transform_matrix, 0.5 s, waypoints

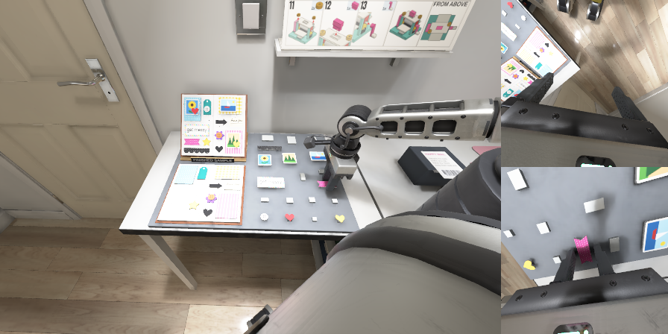R 278 -454 836, 0 0 -100, 80 -60 0, 35. L 388 110 1228, 0 0 -100, 0 100 0, 110. Base. Head -35 46. Camera 106 -46 1287, 57 -40 -72, -57 -82 0
right matrix: 0.600 0.800 0.000 0.278 0.800 -0.600 -0.001 -0.454 -0.001 0.001 -1.000 0.836; gripper: 0.035
left matrix: -1.000 -0.001 0.001 0.388 -0.001 1.000 0.000 0.110 -0.001 0.000 -1.000 1.228; gripper: 0.110
base: 0.000 0.000 0.000
head: -0.610 0.805

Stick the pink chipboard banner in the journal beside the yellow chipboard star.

right matrix: 0.599 0.800 -0.001 0.278 0.800 -0.599 -0.002 -0.455 -0.002 0.000 -1.000 0.833; gripper: 0.017
